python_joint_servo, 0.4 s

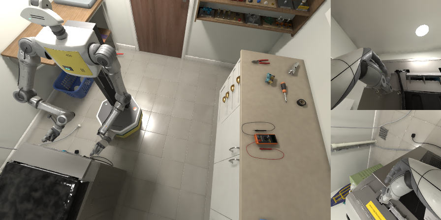R joints 35 33 -84 99 -14 -103 -88, 591 -212 -12, 94 -33 8, -7 -41 -91, 5, tips 17 36 122, 18 66 124, 7 47 80, -11 44 71. L joints 6 8 -27 68 31 62 7, 624 171 -11, 93 -35 8, -8 -42 -90, 5, tips 17 -36 122, 18 -66 123, 7 -47 80, -11 -44 71. Torso joints 821. Base. Camera 708 713 1090, -44 -7 -90, -17 99 1
right.servo_j([0.617, 0.567, -1.473, 1.734, -0.246, -1.803, -1.531])
right.gripper.move(0.005)
right.move_thumb(0.017, 0.036, 0.122)
right.move_index(0.018, 0.066, 0.124)
right.move_middle(0.007, 0.047, 0.080)
right.move_ring(-0.011, 0.044, 0.071)
left.servo_j([0.096, 0.133, -0.479, 1.194, 0.535, 1.077, 0.121])
left.gripper.move(0.005)
left.move_thumb(0.017, -0.036, 0.122)
left.move_index(0.018, -0.066, 0.123)
left.move_middle(0.007, -0.047, 0.080)
left.move_ring(-0.011, -0.044, 0.071)
torso.move(0.821)
base.move(0.000, 0.000, 0.000)

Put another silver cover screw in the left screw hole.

right.servo_j([0.643, 0.554, -1.453, 1.679, -0.216, -1.769, -1.540])
right.move_ring(-0.011, 0.043, 0.070)
left.servo_j([0.123, 0.126, -0.473, 1.166, 0.543, 1.076, 0.121])
left.gripper.move(0.004)
left.move_ring(-0.011, -0.044, 0.070)
